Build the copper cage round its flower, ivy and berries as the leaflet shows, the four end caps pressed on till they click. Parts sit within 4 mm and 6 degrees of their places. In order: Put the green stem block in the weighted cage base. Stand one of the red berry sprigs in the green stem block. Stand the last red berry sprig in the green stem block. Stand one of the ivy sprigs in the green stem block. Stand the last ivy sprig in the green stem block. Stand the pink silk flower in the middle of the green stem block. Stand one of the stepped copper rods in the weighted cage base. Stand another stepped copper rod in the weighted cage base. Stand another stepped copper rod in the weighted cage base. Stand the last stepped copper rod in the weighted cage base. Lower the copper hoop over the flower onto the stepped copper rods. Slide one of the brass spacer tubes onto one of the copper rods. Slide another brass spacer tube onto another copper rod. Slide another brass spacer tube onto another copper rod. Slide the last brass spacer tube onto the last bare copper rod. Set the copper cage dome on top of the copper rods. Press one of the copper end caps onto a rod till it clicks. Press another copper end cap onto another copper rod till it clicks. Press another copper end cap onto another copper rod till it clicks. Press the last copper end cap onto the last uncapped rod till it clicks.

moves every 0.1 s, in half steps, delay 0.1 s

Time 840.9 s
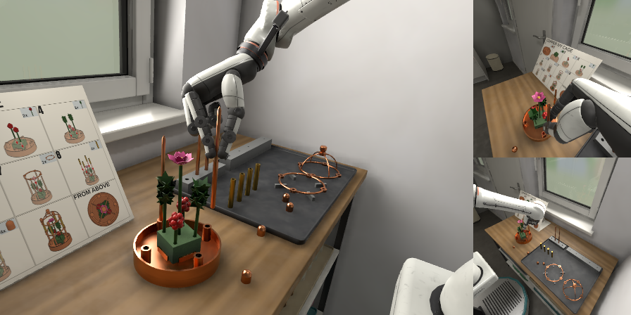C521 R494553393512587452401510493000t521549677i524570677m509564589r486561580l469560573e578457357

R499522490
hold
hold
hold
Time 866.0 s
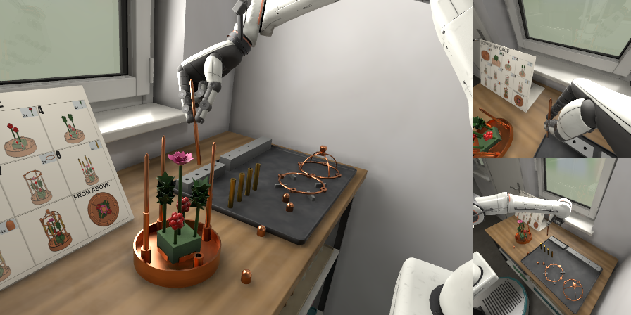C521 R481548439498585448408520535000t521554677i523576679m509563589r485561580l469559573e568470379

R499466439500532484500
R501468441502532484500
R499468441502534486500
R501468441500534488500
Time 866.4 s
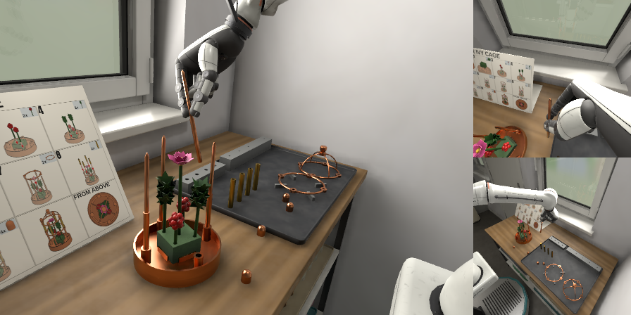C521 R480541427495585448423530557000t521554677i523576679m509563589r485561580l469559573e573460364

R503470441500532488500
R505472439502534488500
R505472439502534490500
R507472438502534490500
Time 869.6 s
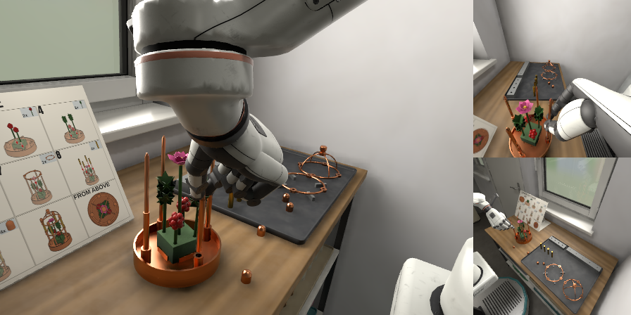C521 R494557366467586539577500564000t521554677i523576679m509563589r485561580l469559573e580453330

hold
hold
R503500504
hold
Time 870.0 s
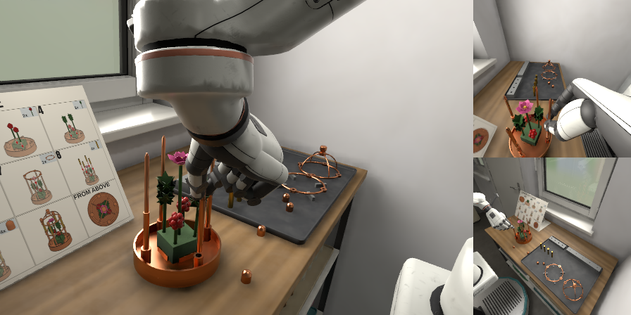C521 R494557366467586539577500564000t521554677i523576679m509563589r485561580l469559573e580453330

R502498502
hold
hold
R502502500
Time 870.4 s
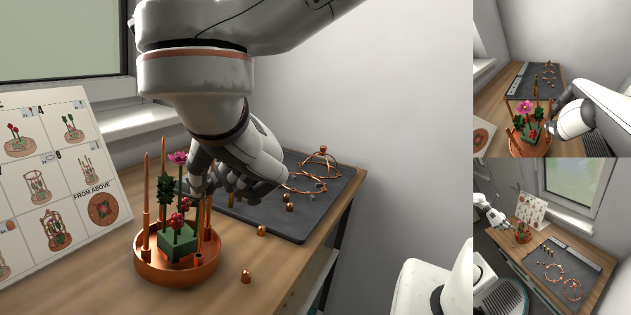C521 R494557366467586539577500564000t521554677i523576679m509563589r485561580l469559573e580453330

R500504500
R502506500
R502508500
R502510500
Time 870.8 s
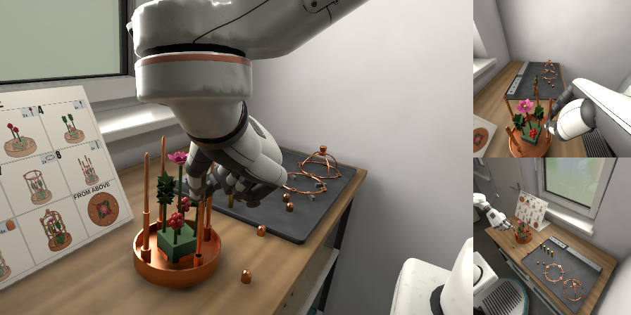C521 R494558366467586539577500564000t521554677i523576679m509563589r485561580l469559573e579453330

R502508502
R502504502
hold
hold
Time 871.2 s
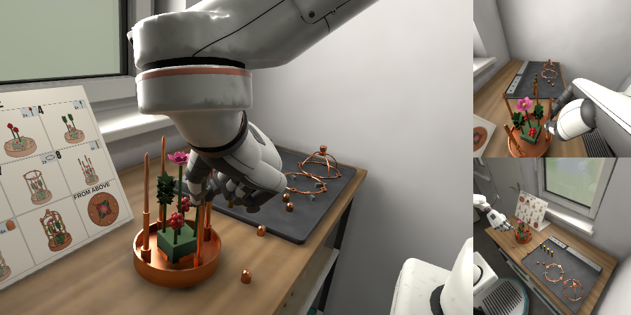C521 R494560366467586539577500564000t521554677i523576679m509563589r485561580l469559573e578453329

R502510502
R502520502
R502524502498500500500
R500522502
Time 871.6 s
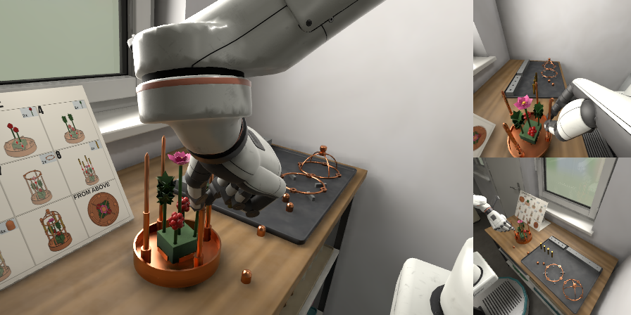C521 R494563366468586539577500564000t521554677i523576679m509563589r485561580l469559573e577453329

R502518502
R502512502
hold
R502500502
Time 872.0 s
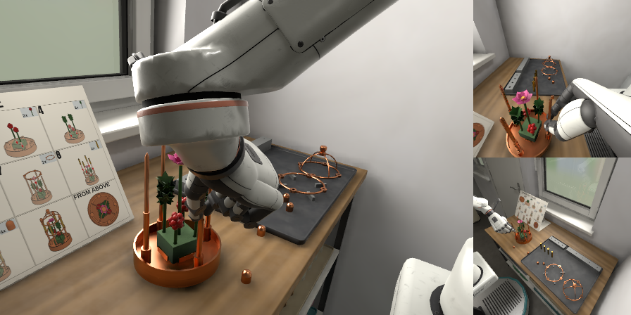C521 R494567366467586538577501564000t521554677i523576679m509563589r485561580l469559573e574454329

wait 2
R502500500t501508497i501491497
Rt499500500i500499500
R504500499t500499500i500501500
R504498499t500499500i500502500
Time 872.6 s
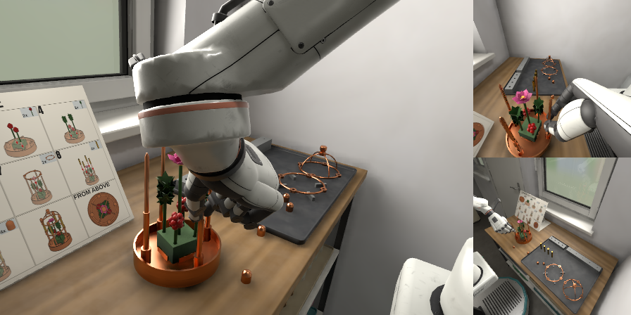C521 R494567366467586538577501564000t521553676i523576679m509563589r485561580l469559573e575454329

R504498499t500498500
R504498497t500498500i499503500
R511498490t500492500i498511499m500499506r500499502l501498503
R517496481t500488500i498516500r500497509l501497505
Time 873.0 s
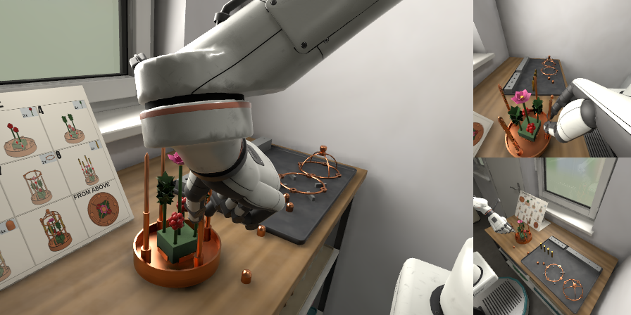C521 R495567365467586538577501564000t521550677i523578679m509563589r485561580l469559573e575454329

R523494476t501484500i499518500m500499510r500499507l501497508
R523494476t500488500i499513500r500499504
R516496487t500494500m500501506r500500503l500500504
R506498497m500500503r500500503l501500503
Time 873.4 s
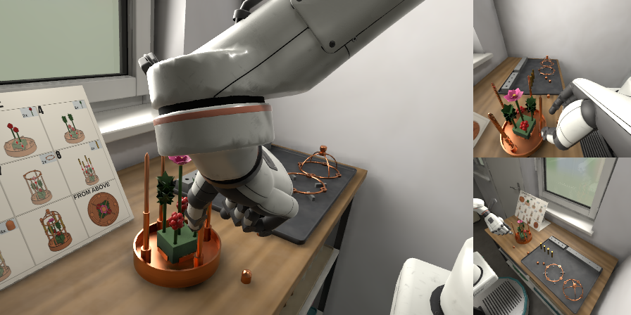C521 R499566360467586538577501564024t521534677i522597678m509562599r486559587l469556580e578453328

Ri500501500m500500503r500500503
Rm500500503r500500503l501500502
hold
Rt500495501i501507501m499500507l500500501
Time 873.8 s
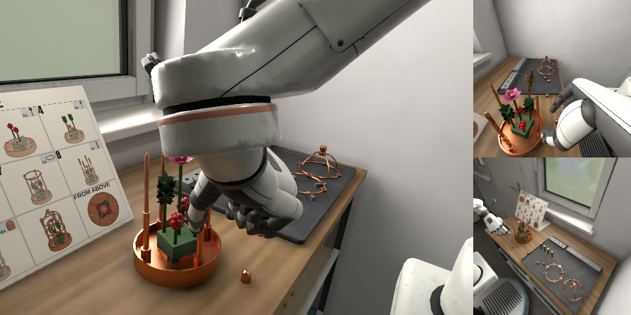C521 R499566360467586538577501564027t521533677i521600678m509562603r486558591l470556583e579453328

Rt500481503i502520503m498502528r500500501
Rt500467501i506536501m498530559
Rt501463498i507534498m498576564r500499501
Rt500470495i509525496m501573541r500499501
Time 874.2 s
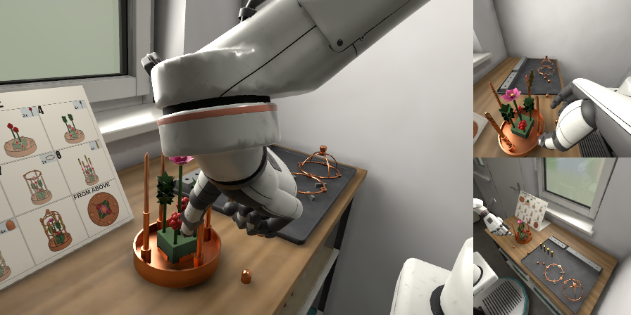C521 R499566360467586538577501564059t521514679i524622681m507566637r486558593l469556584e579453328

Rt500483497i507513497m502554512
Rm502523500
hold
Ri500501500
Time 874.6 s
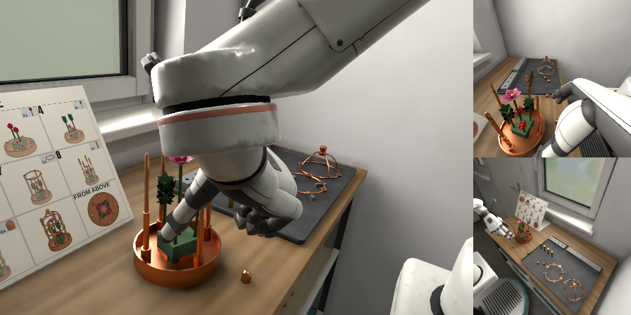C521 R499566360467587538577501564136t521484675i534648677m509646678r486557594l469556584e579453328

hold
hold
hold
R513478508496506501500t500508501i500497501m500497500
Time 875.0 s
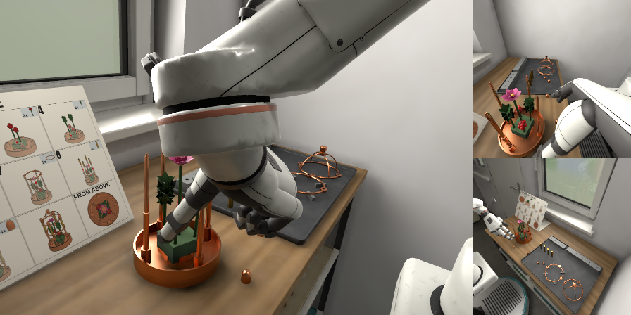C521 R499566360467586538577501564136t521484675i534649677m509649678r486557594l469556584e579453328

R525452516492510501500t500513501i500492501m500491500
R538428527486516504500t500516501i500489501m500487500
R548416535484520504500t500513500i500489500m500487500
R549416543484522504500t500514500i500489499m500487500
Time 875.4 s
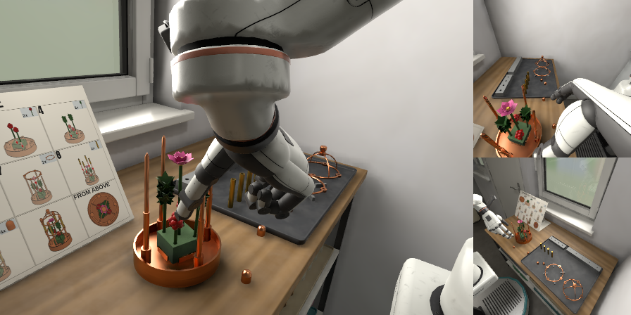C521 R504557363469588535581506558122t521497676i534640678m509641678r486557594l469556584e588451331

R546428552486524502500t500514500i500489500m500487500
R539452561488524500500t500516500i500488500m500488500
R533476572488526498500t500514500i500487500m500488500
R529498587489528494500t500510500i500488500m500488500
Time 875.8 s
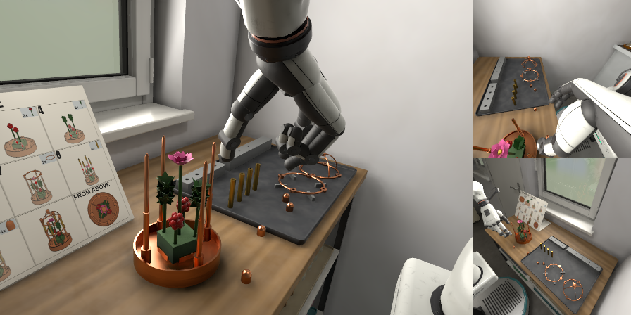C521 R514542373471591529589515543088t521515676i534626678m509624678r486557594l469556584e603451332

R527514601491530491500t500508500i500488500m500488500
R525526610490532489500t500507500i500488500m500488500
R522534608491530491500t500508500i500488500m500488500
R520538608491530491500t500508500i500488500m500489500
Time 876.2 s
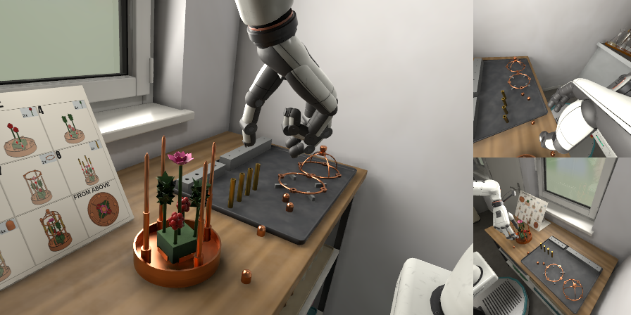C521 R521544392481595525597514522060t521527676i534609678m508609678r486557594l469556584e595451333

R520540608491528493500t500509500i500488500m500488500
R520542608491528493500t500509500i500489500m500490500
R522542606491528493500t500502500i500495500m500495500
R522544604493526495500t500503500i500497500m501497500
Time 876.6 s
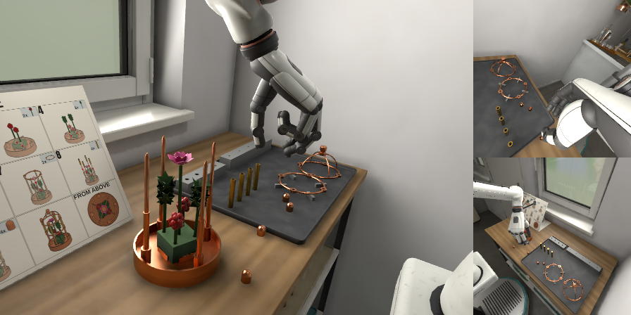C521 R526553415491598518600509500035t521538677i534594678m508594678r486557594l469556584e579454344

R524546604493526495500t500501500m500499500
R523546602491526497500t501509498i499495499m500496499r500500498l501500498
R526548603491526497500t500501500i500499500m500499500r500500501l501500500
R527550601494524499500t500507499i500497499m500497499r500500499l501500499
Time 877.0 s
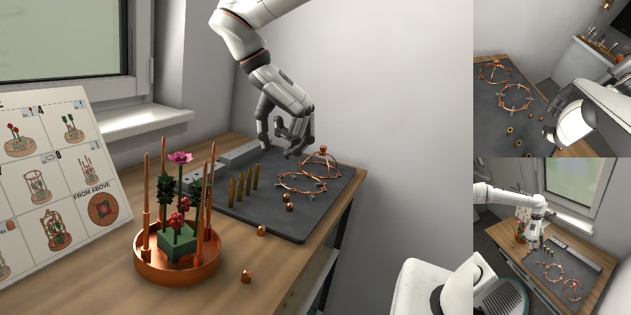C521 R532562437497599511598505479028t522541676i533590678m509590678r486557593l470556584e567462363

R527552599494524499500t499498501i501502501m500502501r500500501l500500501
R526554595494524499500
R528558593494524501500
R527562585496520501500i500501500
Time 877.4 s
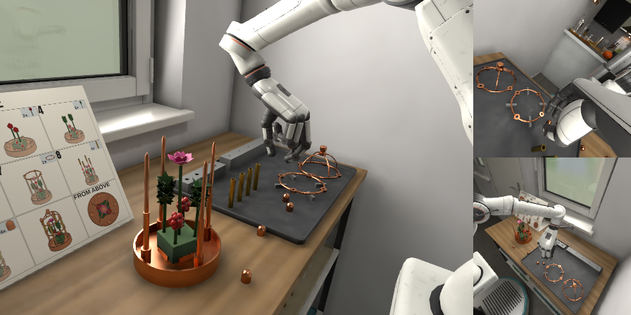C521 R538573458501600504592501460026t521543676i534590678m509590678r486557593l470556584e561477384

R525562571498516502500
R517556546500512502500
R510544523502506502500
R501524508
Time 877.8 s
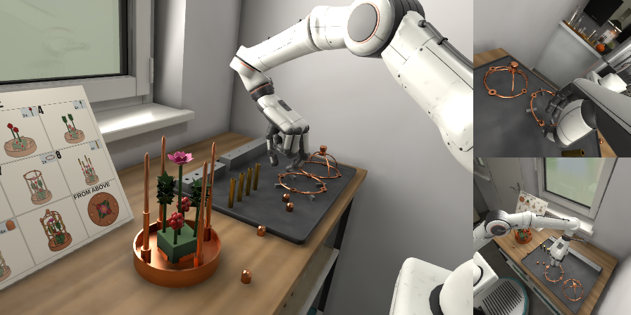C521 R543586473500600499585499448027t521542677i534591678m509591678r486557594l470556584e560494399

hold
hold
hold
R500498498500500500500
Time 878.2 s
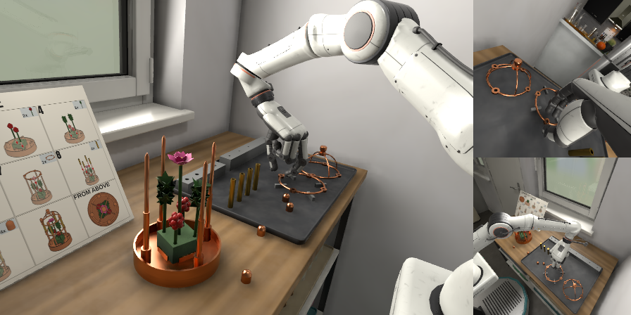C521 R544590474500600501585500448027t521542677i534591678m509591678r486557594l470556584e560496400

hold
R502504498
R502516498
R502524498
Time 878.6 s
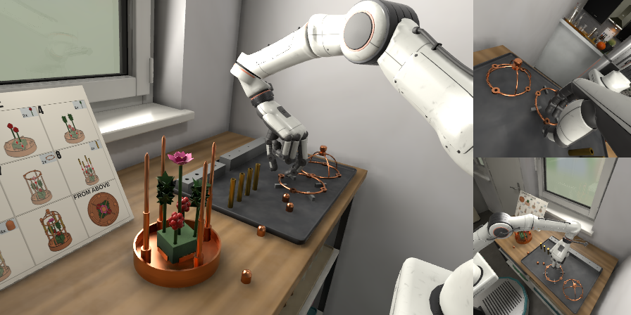C521 R543590474500600501585500448027t521542677i534591678m509591678r486557594l470556584e559496400

R499522496
R500514498
hold
R502498498
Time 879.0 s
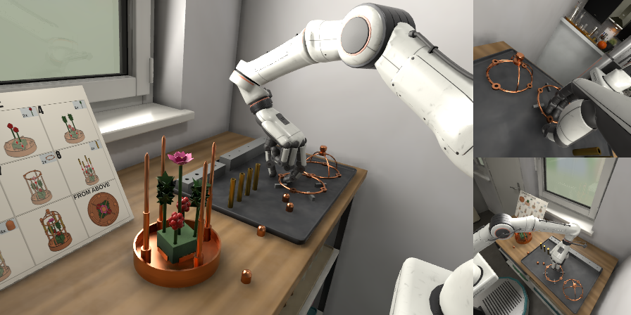C521 R543595474500600500585500448027t521542677i534591678m509591678r486557594l470556584e559498401

hold
hold
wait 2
R501498496
hold
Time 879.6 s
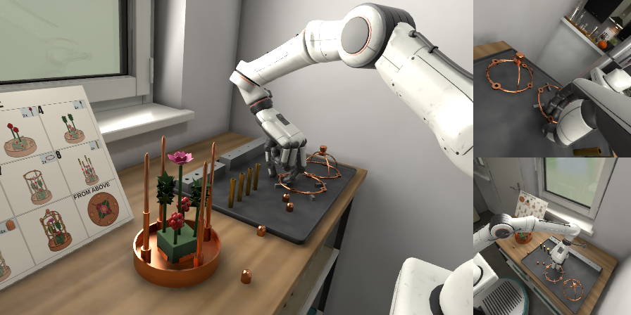C521 R543595474500600501585500448027t521542677i534591678m509591678r486557594l470556584e559498401

hold
R500498498
hold
Rt500503500i500496500m500497500
Rt500505500i500494500m500495500
Ri500494500m500494500
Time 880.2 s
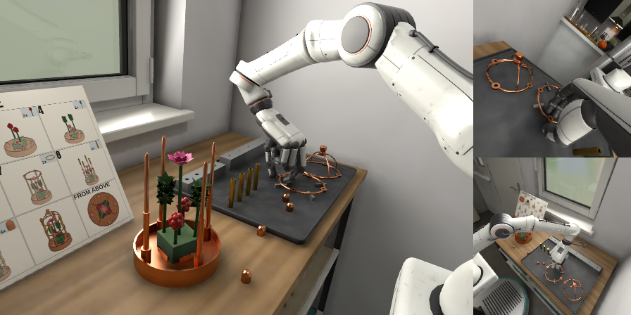C521 R543595474500600501585500448024t521544677i534589678m509590678r486557594l470556584e559498401

Rt500504500i500493500m500494500
Rt500504500i500493500m500494500
Rt500504500i500493499m500494499
Rt500499500i499498499m500494499
